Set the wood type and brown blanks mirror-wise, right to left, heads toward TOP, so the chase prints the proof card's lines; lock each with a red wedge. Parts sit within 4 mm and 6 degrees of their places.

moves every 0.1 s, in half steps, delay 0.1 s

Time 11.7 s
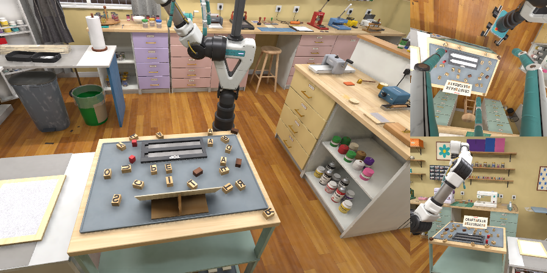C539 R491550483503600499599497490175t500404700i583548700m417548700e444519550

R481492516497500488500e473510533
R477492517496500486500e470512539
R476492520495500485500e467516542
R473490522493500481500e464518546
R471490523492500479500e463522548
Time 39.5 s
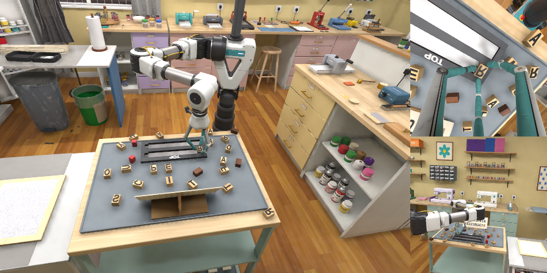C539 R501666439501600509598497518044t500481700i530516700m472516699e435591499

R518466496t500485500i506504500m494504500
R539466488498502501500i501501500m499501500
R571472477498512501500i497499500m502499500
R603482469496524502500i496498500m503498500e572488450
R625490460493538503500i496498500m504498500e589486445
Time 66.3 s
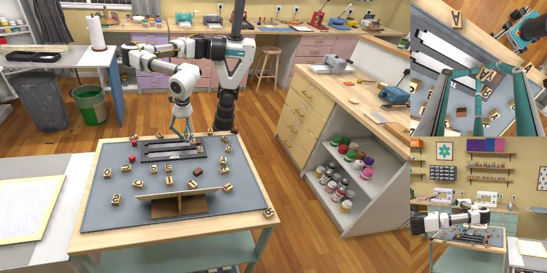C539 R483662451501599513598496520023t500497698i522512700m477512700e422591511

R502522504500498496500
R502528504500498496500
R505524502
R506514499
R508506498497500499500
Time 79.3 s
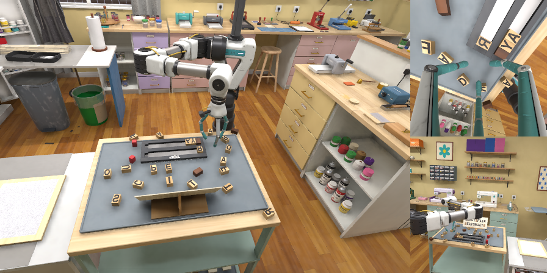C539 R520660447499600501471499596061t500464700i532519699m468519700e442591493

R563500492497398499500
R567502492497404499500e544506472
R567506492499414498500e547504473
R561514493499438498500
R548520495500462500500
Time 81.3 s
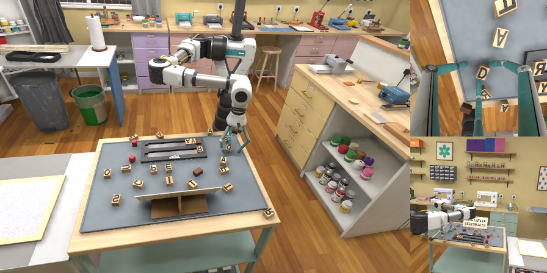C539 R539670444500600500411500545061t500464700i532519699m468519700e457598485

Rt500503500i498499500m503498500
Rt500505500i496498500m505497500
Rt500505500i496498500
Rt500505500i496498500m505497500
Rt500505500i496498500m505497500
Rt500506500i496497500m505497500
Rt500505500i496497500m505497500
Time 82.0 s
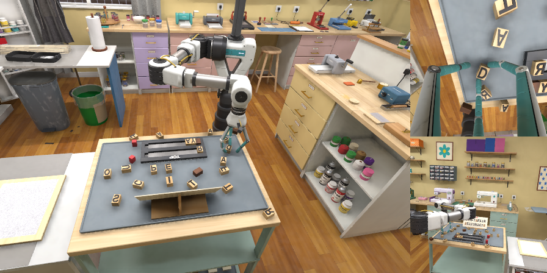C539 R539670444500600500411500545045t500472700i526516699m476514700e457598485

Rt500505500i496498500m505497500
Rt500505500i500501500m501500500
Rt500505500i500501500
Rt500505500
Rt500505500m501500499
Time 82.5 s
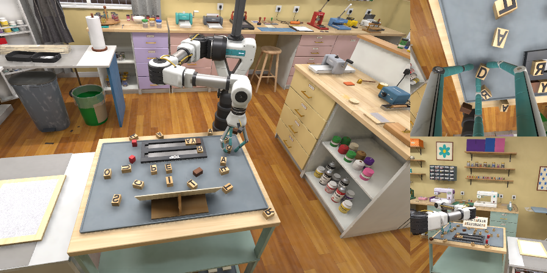C539 R539670444500600500411500545037t500481700i526515700m477513700e457598485

Rt500505500
Rt500505500
Rt500505500
Rt500505500
Rt500505500
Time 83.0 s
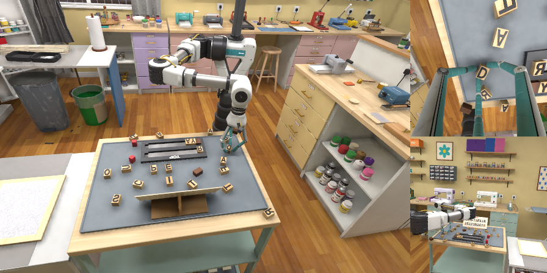C539 R539670444500600500411500545032t500489700i526515700m478513700e457598485

Rt500505500
Rt500505500
Rt500502499i497499499m502499499
Rt500504498i492495498m508496498
hold
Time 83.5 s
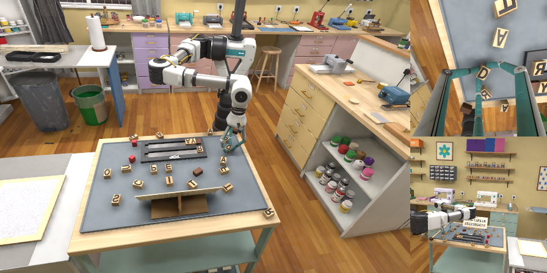C539 R539670444500600500411500545027t500495699i525515699m478512699e457598485

Rt500504498
Ri493497499
hold
Ri493498498m507496498
hold
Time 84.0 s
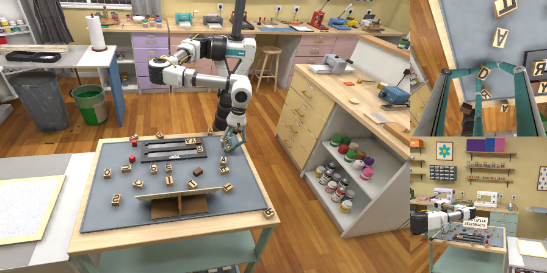C539 R539670444500600500411500545024t500496698i524513699m479512699e457598485

hold
R496474502
R488452503500504500500
R467436505500526500500
R446440508499554503500e456466523
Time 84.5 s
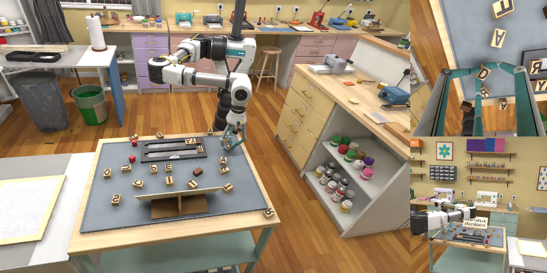C539 R538665444500600500412500547024t500496698i524513699m478511699e455595486

R427456510497580504500e444470531
R421472511498596505500e443478534
R421488511500604504500t500502500i493498499m508498498e446486535
R425494509501606506500e453492531
R429498509501606506500e458498529
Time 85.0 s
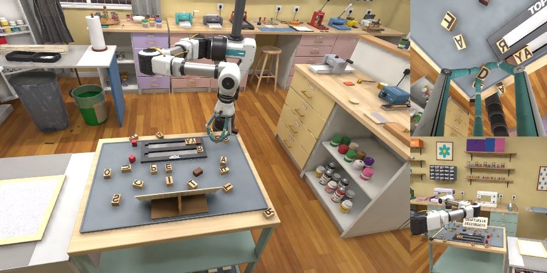C539 R521658446497600500458499591024t500496698i524513699m479511699e443589493

R431498508502606508500e462498527
R431496508501608506500e463498529
R430496507503608505500e462494531
R428498507503606505500e459498535
R426498508504606505500e458498538
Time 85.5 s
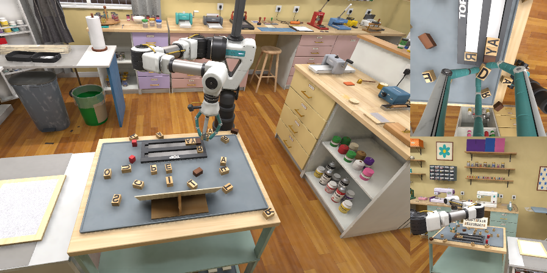C539 R505658447495600504539498592024t500496699i524513699m479511699e434588500

R425498509506606504500e457500540
R420498509506604504500e453498546
R416500509505598502500
R414504510505588502500m509498498
R425510509503564501500
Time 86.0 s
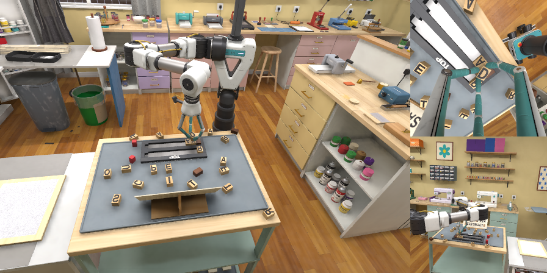C539 R487659449499599512593497537024t500496699i524513699m479511699e424589510

R442516508503540501500
R467512505501518502500m508497498
hold
hold
hold
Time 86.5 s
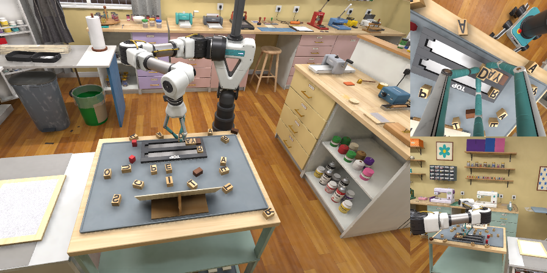C539 R477661450502599513599497513024t500496699i524514699m479512699e420590514

hold
R501498502
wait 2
R504510500499496498500m509497498
R506524499499492498500t500501499
R508528498
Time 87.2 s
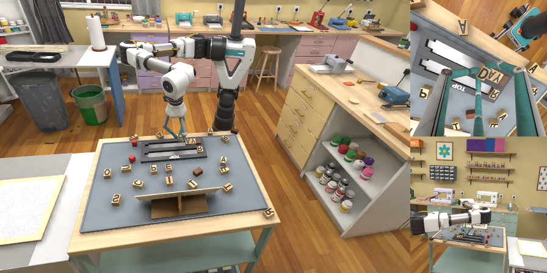C539 R477662450502599513599496515024t500496699i524514699m479512699e420591514

R507524501m508498498
R508512498
R509506500497500499500
R508506503490500498500
R508508507483500497500
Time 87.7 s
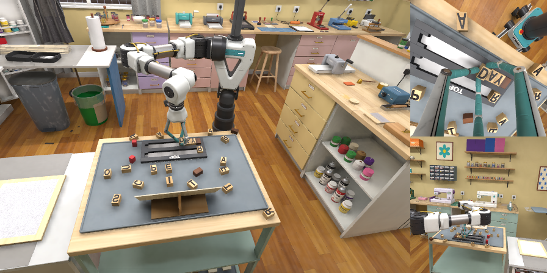C539 R478667450502599512598496517024t500496698i524513699m479511699e420593514

R505510511481500498500m508497498e476502534
R505506511483500497500e478500533
Re487500519
R504500505t500502500m508498498
hold
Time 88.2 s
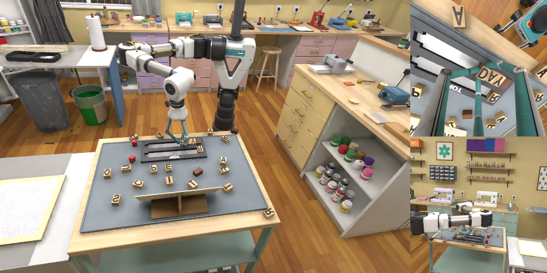C539 R479669450504600501598496518024t500496698i524513699m479511699e416593519

hold
hold
Rt500501500i494499499m506498499
R501496502i498499500m502499500
Rt500499500i501500500m499500500
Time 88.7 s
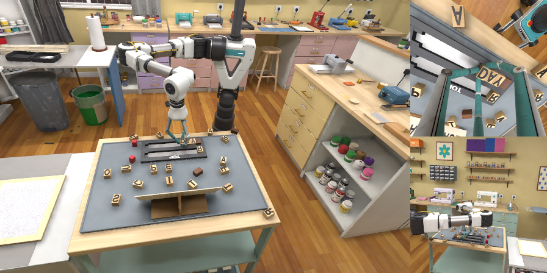C539 R479669450504600501598496518025t500495699i524513699m478511699e416593519

R503494501t500499500i501501500m499501500
R503490501t500498500i502501500m499501500
R503486501t500497500i502502500m498501500
R502478504t500492500i505503500m496503500
R504472505t500481500i509506500m491506500
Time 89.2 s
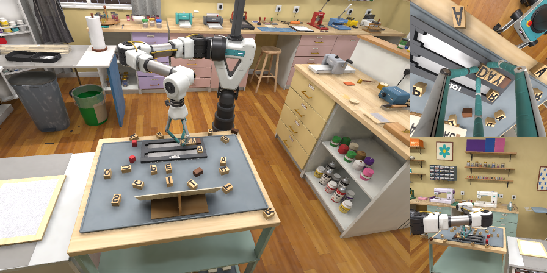C539 R479667450504600501598496518033t500491699i527515700m475513700e416593519

R518466505t500475500i513508500m487508500
R537464507498498501500t500479500m489507500
R569470514498490501500i505503500m495504500
R596480521499480503500i499500500m500501500
R620488525501466502500i498499500m503499500
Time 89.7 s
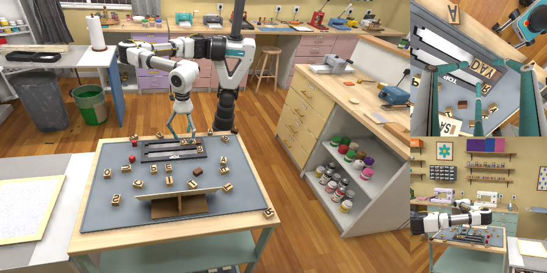C539 R489661452504600500597496523070t500464699i539523700m463521700e420590515

R635494527500454504500i497498500m503498500e560490430
R640498529500448504500i496498500m504498500e570490424
R640498529499446503500i496498500m503498500e576490426
R633502528499452503500i496498500e575494434
R620506525498460501500i497498500
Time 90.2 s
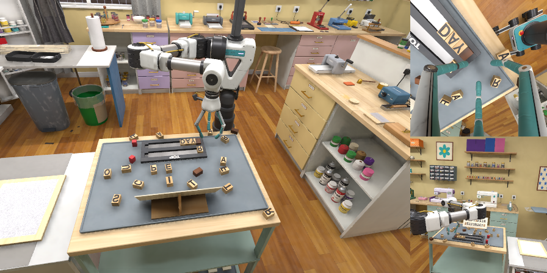C539 R518660458500600501582499557062t500464699i534520700m468519700e436588498

R594516522498474501500
R565522516500486500500
R534518511500494500500
R515508504
hold
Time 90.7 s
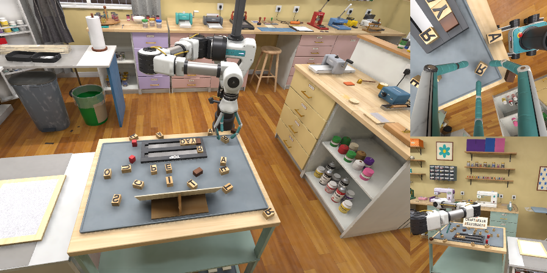C539 R532664461499600500575500567061t500464699i532519700m468519700e446589491

hold
hold
R503518501t500504500i495497500m504497500
R505534502500498500500
R505536502t500504500m505497500
R505524502t500504500i495497500m505498500
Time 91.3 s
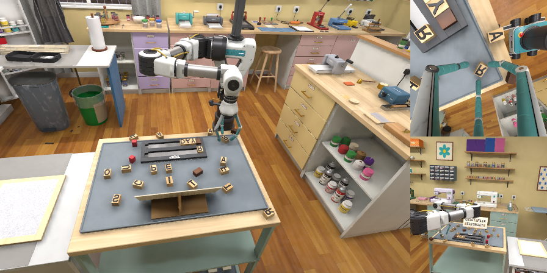C539 R532669461500600500574500567052t500468699i528516700m472516700e446592491

Rt500504500i495497500m505498500
Rt500504500i495497500m505498500
Rt500504500i495497500m505497500
Rt500504500i499500500m505497500
Rt500504500m500500499
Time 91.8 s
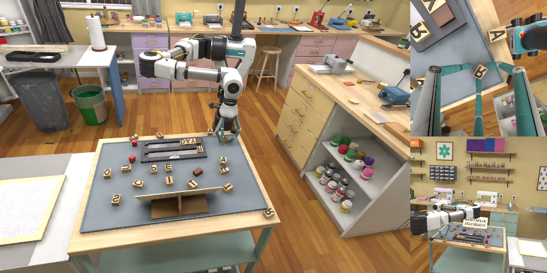C539 R533670461500600500574500567040t500475699i523513700m477513700e446593491

Rt500504500m500501499
Rt500504500
Rt500504500
Rt500504500m500500501
Rt500504500m500500501
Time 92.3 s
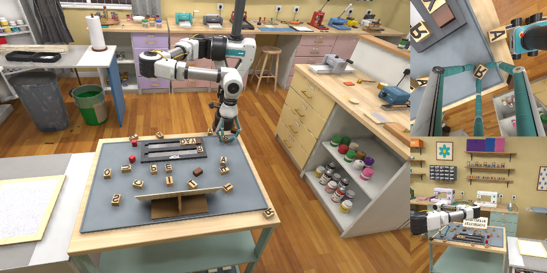C539 R533670461500600500574500567037t500481699i524513700m476514700e446593491

Rt500504500m501500500
Rt500504500m500500499
Rt500504500
Rt500504501
Rt500504500
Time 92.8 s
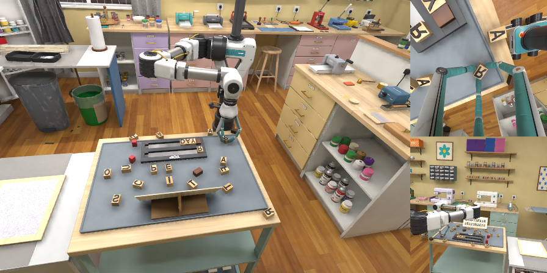C539 R533670461500600500574500567033t500487699i523514700m475514699e446593491

Rt500505500
Rt500506499
Rt500505500
Rt500505500
Rt500499500i498499499
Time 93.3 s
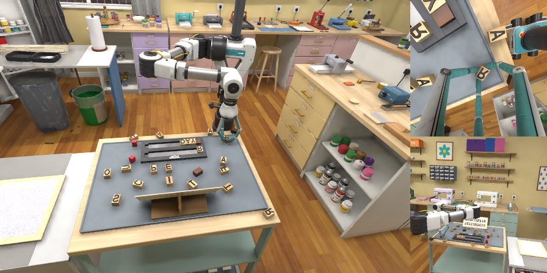C539 R533670461500600500574500567028t500495700i523514700m475514699e446593491

Rt500503498i493495498m506496499
Rt500503498i492495498m507496499
Rm507496498
hold
hold
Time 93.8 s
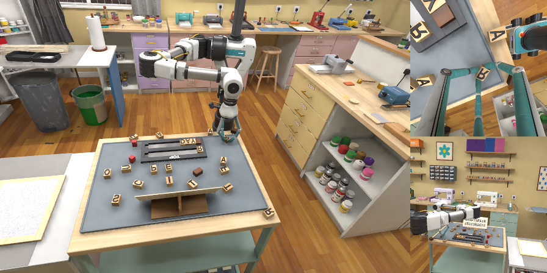C539 R533670461500600500574500567025t500495698i521511699m476512699e446593491

R498478501m506498499
R490456498500502500500
R463438493500508500500
R435436489503516501500
R401452483505526502500e437472550
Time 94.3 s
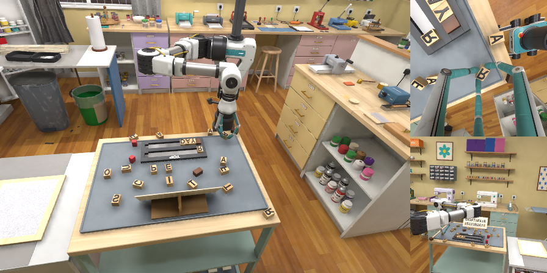C539 R527662460500600500577500564025t500495698i521511699m476513699e442589494

R381472477508534503500
R367488472510540502500
R363496472511544504500
R361498473510546502500
R364498474510544502500
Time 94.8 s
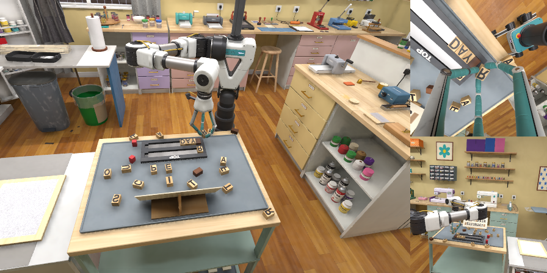C539 R498658454500600508592497538025t500495698i521511699m476513699e427588507

R371500475509538500500i493498498m507497498e457502549
R383504478507530501500
R407510482505520502500
R435514489
R464512495
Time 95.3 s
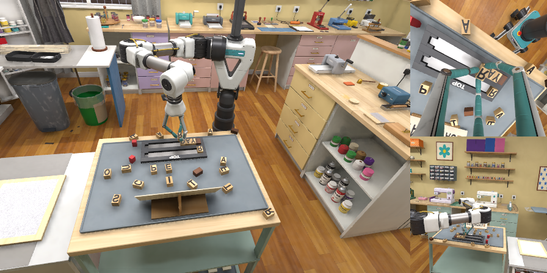C539 R474660449502599513598495517025t500495698i521512699m476513699e419589515

hold
hold
R504498503
hold
hold
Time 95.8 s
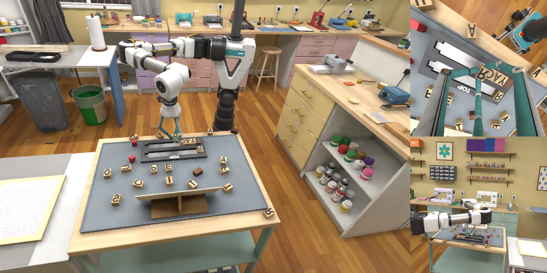C539 R472661449502599513598496517025t500495698i521512699m476513699e419590516

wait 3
R504510505498502501500
R505522506497502504500
R505526506497502504500
R506522504
R507512501
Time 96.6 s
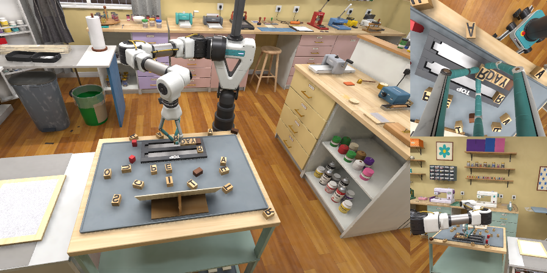C539 R472665450500599512599498516025t500495698i521512699m476513699e419592516

R508506498497500499500
R507506501490500498500
R508508507483500497500
R506508513481500498500
R505506511483500497500
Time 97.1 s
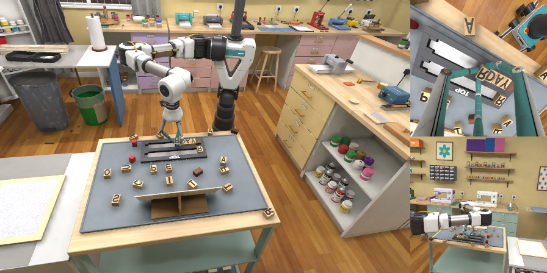C539 R473668450502600505599498516025t500495698i521512699m476513699e416593520

R505504506
hold
R504498503498500501500
Rm507499498
hold
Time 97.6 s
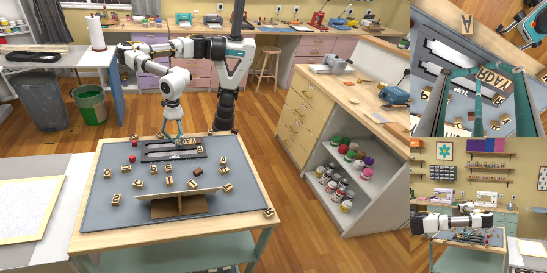C539 R474669450502600499599498517025t500495698i521512699m476513699e414594522

Rt500502500i494498499m505499499
Rt500501500i498499500m502499500
R501496502t500499500i501500500m499500500
R501494502t500498500i501501500
Rt500498500i502501500m499501500
R503490501t500497500i502501500m498501500
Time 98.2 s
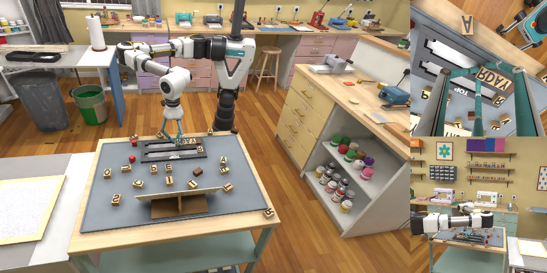C539 R473668450502600499599498517028t500493699i523512699m475513699e414594522

R504486503t500493500i505503500m495503500
R504478503t500481500i509506500m491506500
R500472500t500475500i513508500m487508500
R489466492t500479500
R477466480500504500500i505503500m496503500e502482499
